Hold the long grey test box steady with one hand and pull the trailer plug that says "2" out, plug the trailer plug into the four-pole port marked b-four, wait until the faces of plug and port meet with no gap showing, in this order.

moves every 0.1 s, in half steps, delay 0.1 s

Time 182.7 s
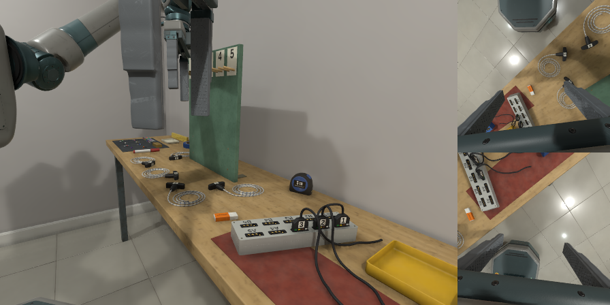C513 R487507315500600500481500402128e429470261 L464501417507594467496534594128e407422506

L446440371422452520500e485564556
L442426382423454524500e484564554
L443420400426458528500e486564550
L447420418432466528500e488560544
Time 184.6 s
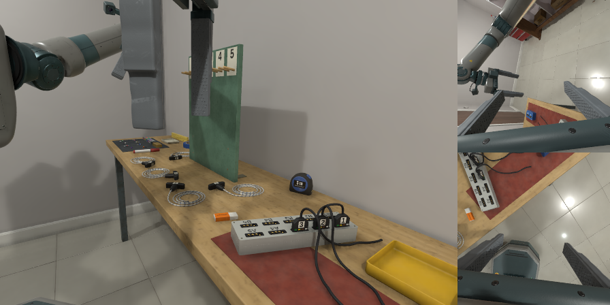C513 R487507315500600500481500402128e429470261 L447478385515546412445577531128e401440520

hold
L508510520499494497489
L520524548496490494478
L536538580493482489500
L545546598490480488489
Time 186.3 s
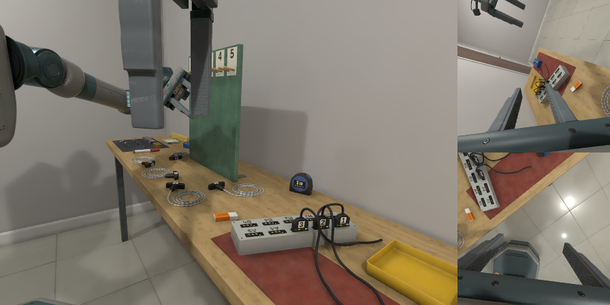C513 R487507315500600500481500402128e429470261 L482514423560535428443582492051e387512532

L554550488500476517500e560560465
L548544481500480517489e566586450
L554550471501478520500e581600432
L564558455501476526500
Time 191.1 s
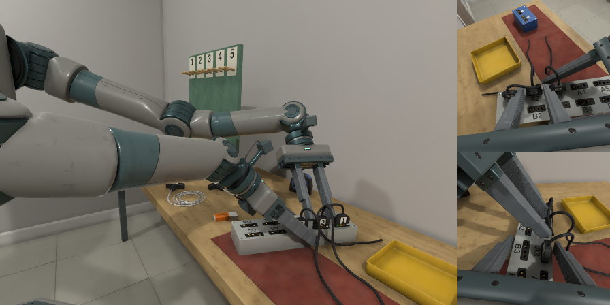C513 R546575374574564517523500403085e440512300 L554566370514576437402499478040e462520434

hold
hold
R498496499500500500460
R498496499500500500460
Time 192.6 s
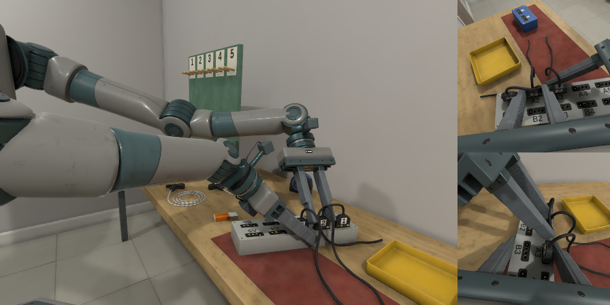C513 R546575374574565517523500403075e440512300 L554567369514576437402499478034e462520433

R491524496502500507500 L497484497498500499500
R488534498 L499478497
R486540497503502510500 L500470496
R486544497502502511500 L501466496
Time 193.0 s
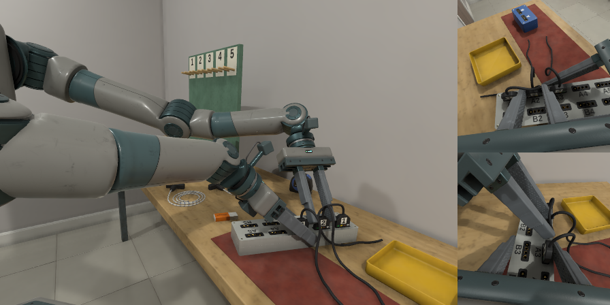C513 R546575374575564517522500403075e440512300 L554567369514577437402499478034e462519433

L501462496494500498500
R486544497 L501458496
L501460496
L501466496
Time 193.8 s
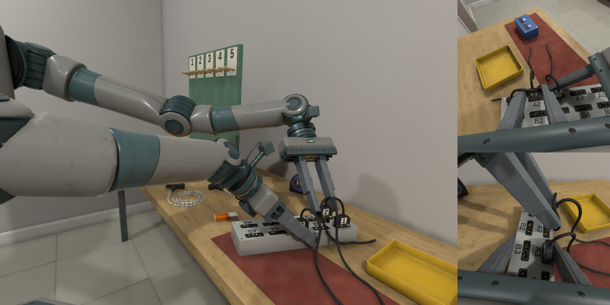C513 R546575374574565517522500402075e440512301 L554560368514575436402499478034e463517433

hold
hold
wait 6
R494514500499500502500
R498498499498500499500
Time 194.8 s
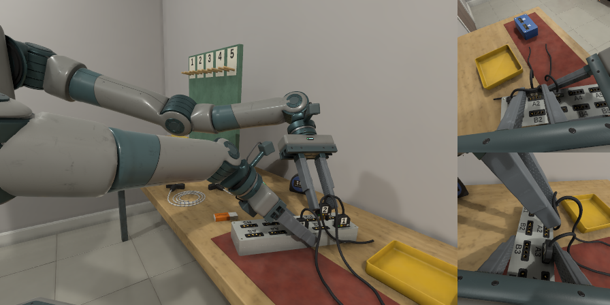C513 R546575374574565517522500402075e440512301 L554559369513576436402499478034e463517433

R498494499
R498494499498500499515 L495498502
L492496504
R494490498499500497500 L492496505
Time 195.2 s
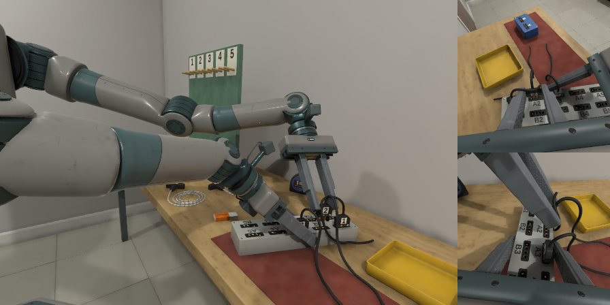C513 R546575373574565517522500402090e440512301 L554559369513576436402499478034e463517434

R476478495 L489496507
R457462488e495494457 L488496508501500498500
R434438482 L484496513
R422420473 L481496516
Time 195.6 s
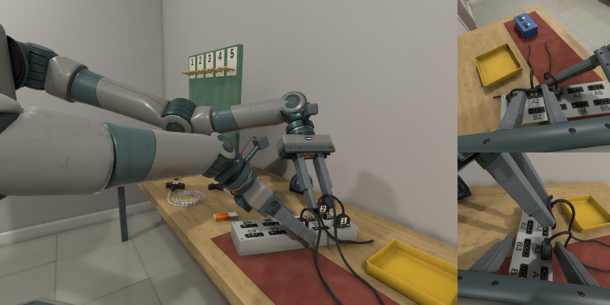C513 R540570372574565516522499402090e439510294 L553559371514576437402500478034e462520437

R437402462 L475496522
R462394447 L466496523499502497500e486528544
R489390438 L456496520
R503392435 L444498513
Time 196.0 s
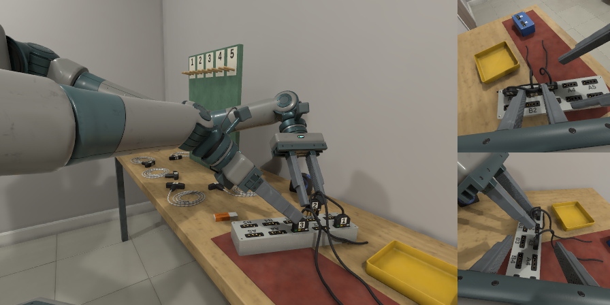C513 R533553364575564516522499402090e438500281 L548559375515576437402501478034e459525445

R508406443 L434498501
R507426453 L424498491
R503456469 L416500484
R501476485 L415502481
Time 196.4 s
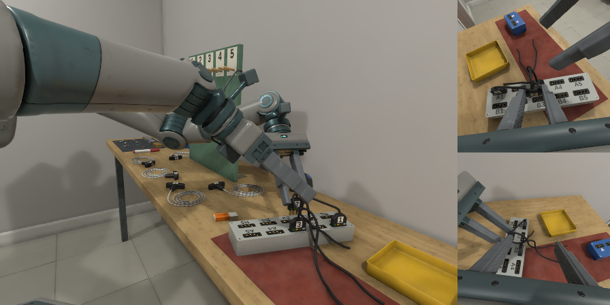C513 R534540356574565517522499402090e436491275 L537559374515576437402501478034e454534453

L429512484
L447522487
L469520493
hold
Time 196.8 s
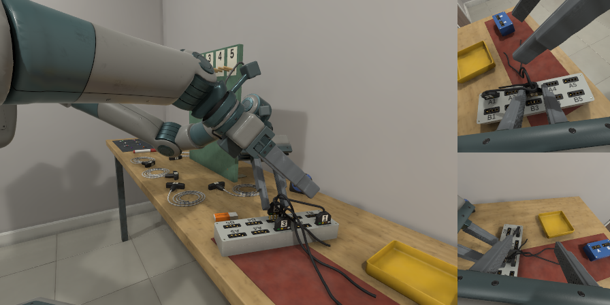C513 R535539356574565517522499403090e436491274 L527562372515576436402501478034e449541456

hold
R496498499
hold
hold
R472510500499498502500 L500494500500498500500
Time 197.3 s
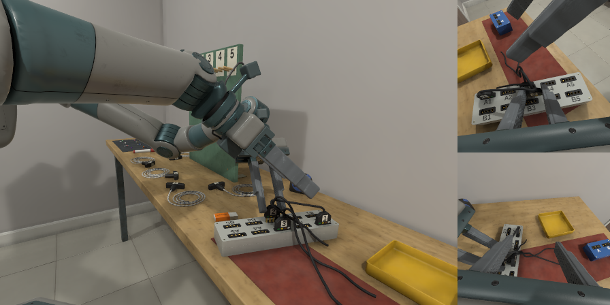C513 R534539356574565516522499403090e436491274 L527563372514576436402500479034e449541456

R445520503499498504500 L501492503500496500500
R416534507497496507500 L503490503
R398542509498496510500 L503488503500494500500
R388548509498496512500 L506488502
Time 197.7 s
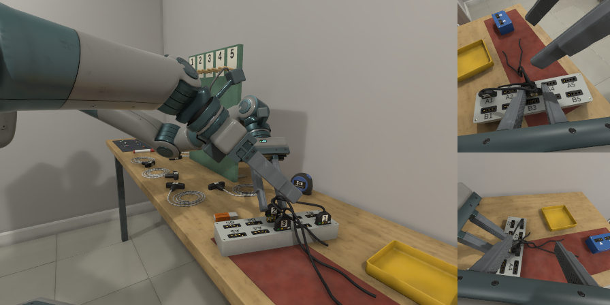C513 R523544357572567517524499403090e435493270 L527562372516576437403500476034e449541457

R386550509498496512500 L506486502500494500500
R387552511498496512500 L505486504500494500500
R393556511498496512500 L505484504
R417568516496496509500 L504484506500496500500
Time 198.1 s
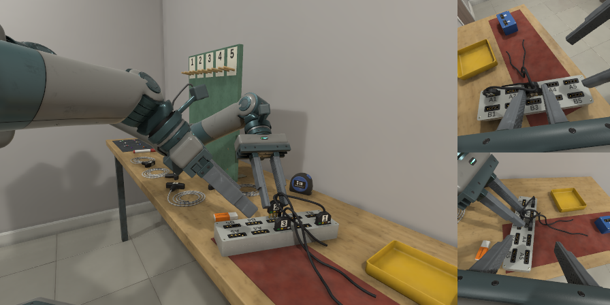C513 R505553359567572518526500403090e432497267 L529560373518576437404500473034e449540457

R447576521497496507500 L503482503
R484582526 L503482503
R509578527 L503480503
R522566521 L501480503
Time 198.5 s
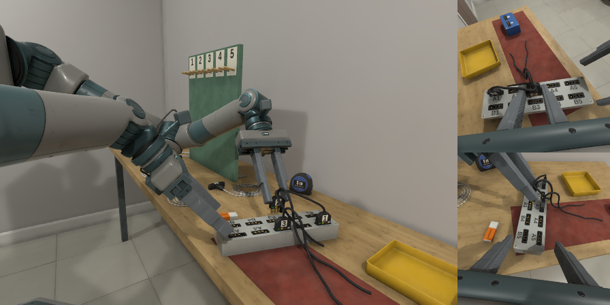C513 R499567363564575518528499404090e433505270 L530557374518576437404500472034e450539457

R524548515 L501478503
R522536510 L501478503
R519526507501500498495 L501478503
R511516504 L501480503
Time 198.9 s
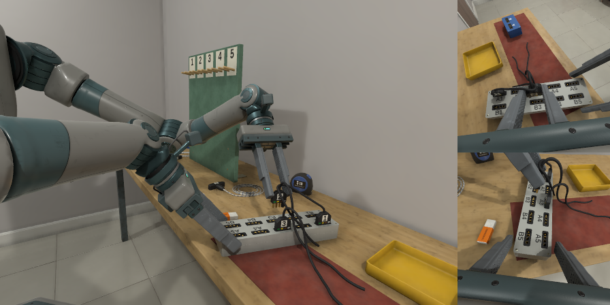C513 R504574365564575518528499404085e433509274 L530554374518576437404500472034e451537457

L499484502
R501500498500500500500 L499488502
hold
L498494499
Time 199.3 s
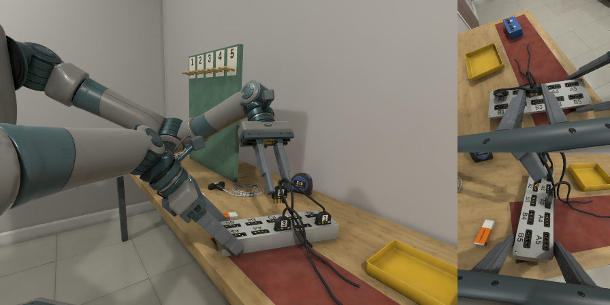C513 R505575365564574518528499404085e433510274 L531552375518576437404500472034e452536457

R498498499500500500460
R498496499500500500460
R498496499500500500460
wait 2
R498498499500500500490
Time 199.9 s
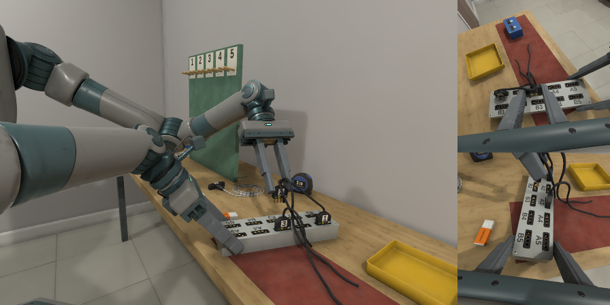C513 R505575365564575518528499404075e433510274 L531552375518576437404500472034e452536457

R498498499500500500490
R498498499500500500490
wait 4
L496496500
hold
hold
hold
R500498500 L496494499
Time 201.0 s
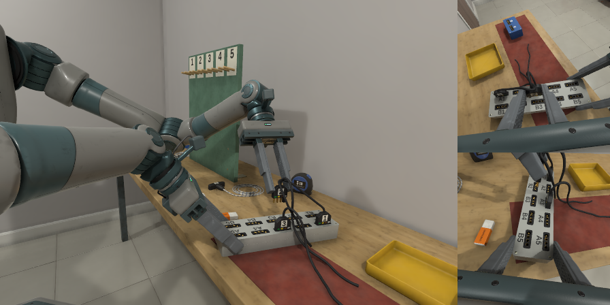C513 R505575365564575518528499404075e433510274 L531552375518576437404500472034e452536457

R504498500500502500500 L497490497
R510498502 L497488497499502497500
R515498501500504500500 L498486495
R515498501 L497488497
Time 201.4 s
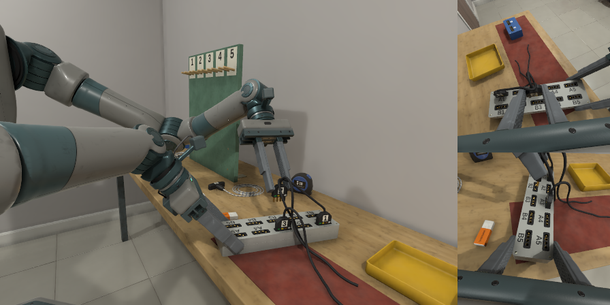C513 R506575366564575518528499404075e434510275 L530551375518576437404500473034e452535457

R513498500 L497488497500502500500
R511498500 L497490497
R509498499 L497490497500502500500
R504498500501502498500 L496494499500502500500
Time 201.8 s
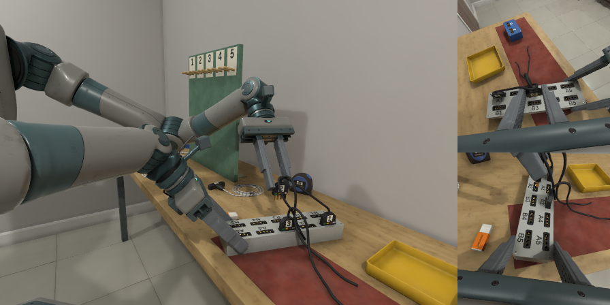C513 R508575366564575517527500404075e434510276 L531549374518575437404500474034e452535456

hold
hold
hold
R504498500501502498500 L491490496
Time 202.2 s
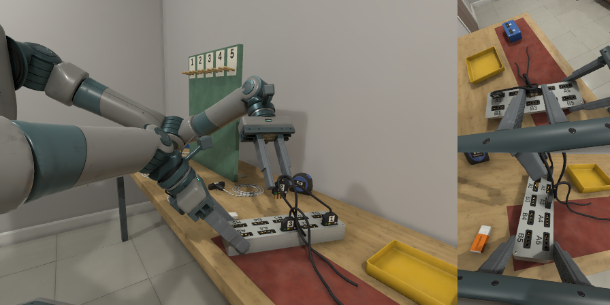C513 R508575366564575517526500403075e434510276 L530549374517575437403500474034e453534456

R508498501 L485486494500502500500
R515498501501504498500 L481482493
R519498501 L481482493500504500500
R521498501501504498500 L481492493500504500500
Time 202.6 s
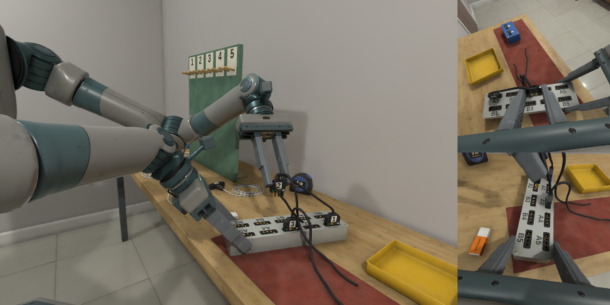C513 R510575366565575516525500403075e435510278 L528547373517576437403500475034e453534457

R521498501501504498500 L483506494500504500500
R516498502 L487526495500504500500
R515498501501504498500 L493542495
R510498502 L495550496e489520502
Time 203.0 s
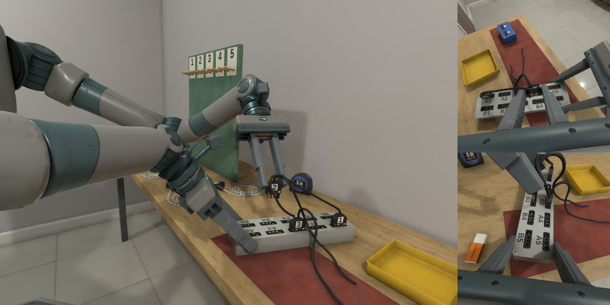C513 R513575367565575515523500403075e436510280 L526551373515576436403500477034e451536457

L497554497
L496552500
L498546499
L498532499
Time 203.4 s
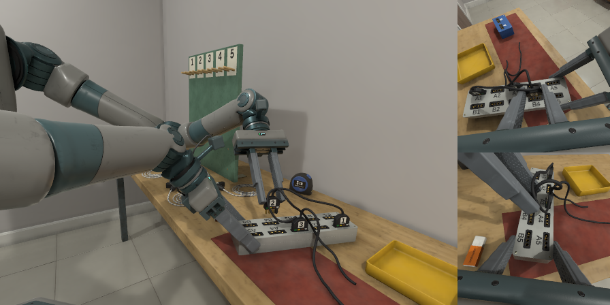C513 R514575367565575514522500402075e436510280 L526560372515575436403500477034e449540458

L498516499
hold
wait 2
L498502499500502500500
L501506498501502498500
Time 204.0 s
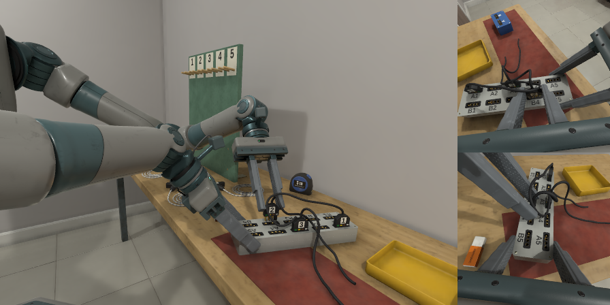C513 R514575367565575514522500402075e436510281 L526562372515576436403500477034e448541457

L501510498
L499512497
L496518500
L496524500502500501500
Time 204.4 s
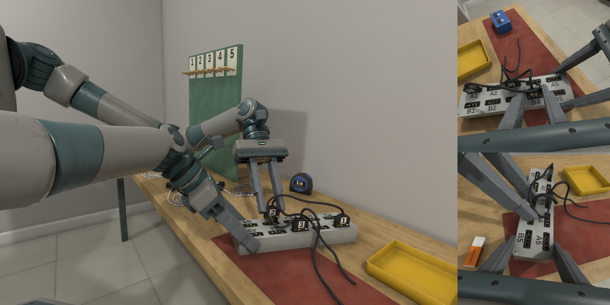C513 R514575367565574514522500402075e436510281 L526564372515576436402501478034e448542457

L495528502
L492534504505500504500
L492532504
hold
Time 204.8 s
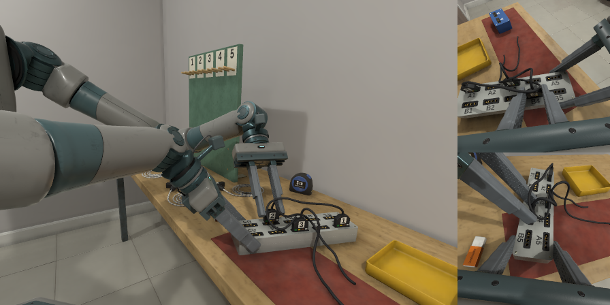C513 R514575367565574514522500402075e436510281 L526566372516575435402501478034e447543457

hold
L491532501508500507500
L489536500510500508500
L489540500
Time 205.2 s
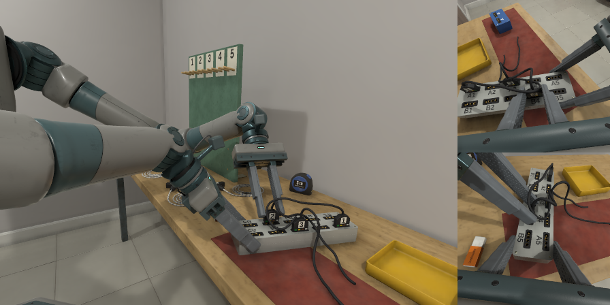C513 R514575367565574514522500402075e436510281 L526566372515575436402501478034e447543457

L487542500
L489544500
L487548500510502508500
L487552500
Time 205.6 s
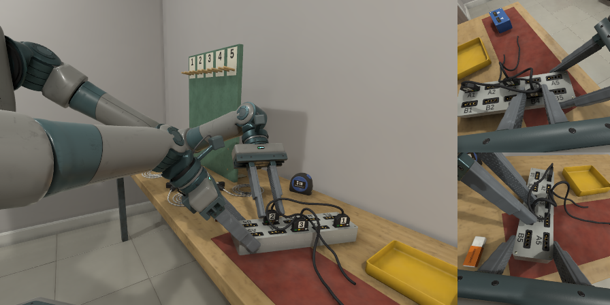C513 R514575367565574514522500402075e436510281 L526566372516575436402501478034e447543457

L487552501512502509500
L485546501
L487542501
L489526500505502504500
L494508500501502503500
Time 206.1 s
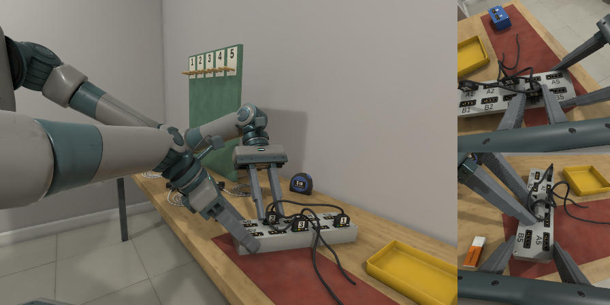C513 R514575367565574514522500402075e436510281 L526567372515576437402501478034e447543457

L496498499499502502500
L498490499498502499500
L496498499500502500500
L494506500501500503500
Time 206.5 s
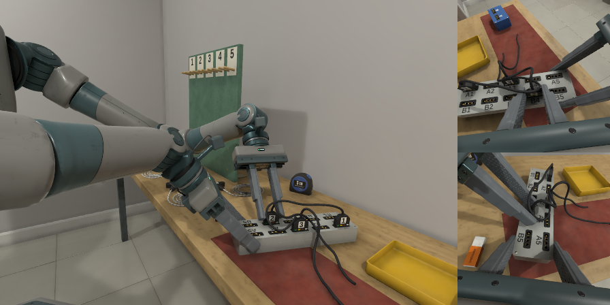C513 R514575367565574514522500402075e436510281 L526567372515576436402501478034e447544457

L494508500
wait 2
L496502499
R498498499500500500517 L498500499500500500516
L498498499
hold
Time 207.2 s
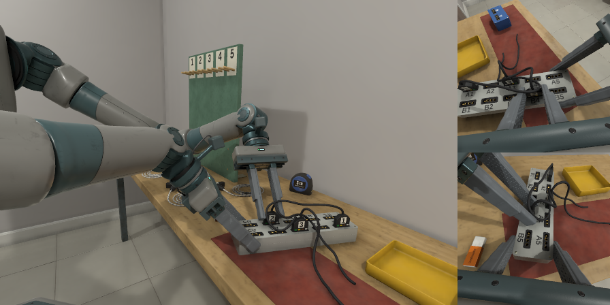C513 R514575367565574514522500402092e436510281 L526568372515576436402501478050e447544457

R498498499
R494494498 L497494503
R481480495 L494482517
R465460491 L490468533
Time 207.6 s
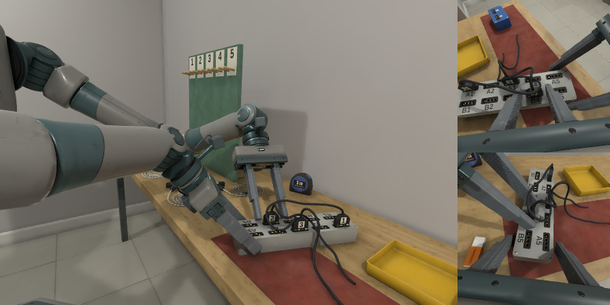C513 R514575367565574514522500402092e436509280 L526567373515576436402501478050e447543457

R449440487 L487450546
R441426486 L487436551
R442414485 L492418544
R444410485 L496408535
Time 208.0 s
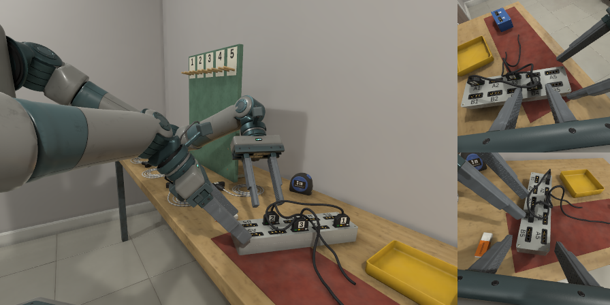C513 R506565365566574514522500402092e435503274 L525559380515576436402501478050e447540464

R453416489 L497412525e522452515
R463432490 L498426516
R476456495 L498454510
L499476504
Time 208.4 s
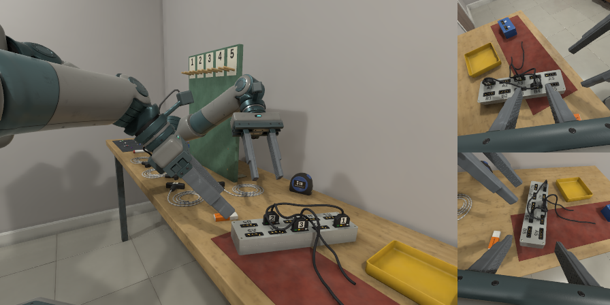C513 R498552363565574514522500402092e435495271 L525545385515576436402501478050e450533466

hold
hold
hold
hold
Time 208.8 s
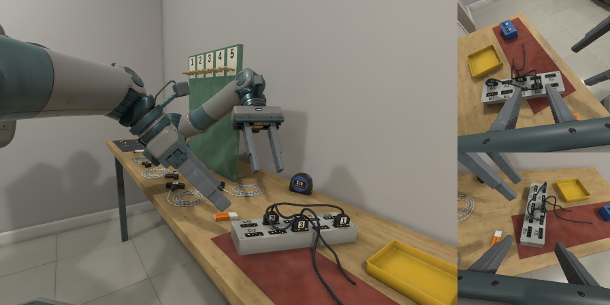C513 R498550363565574514522500402092e435495271 L525544385515576436402501478050e450533466

hold
hold
hold
hold
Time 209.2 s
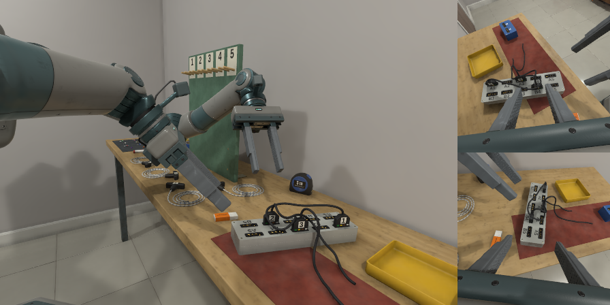C513 R498550363565574514522500402092e435495271 L525544385515576436402501478050e450533466

hold
hold
hold
hold
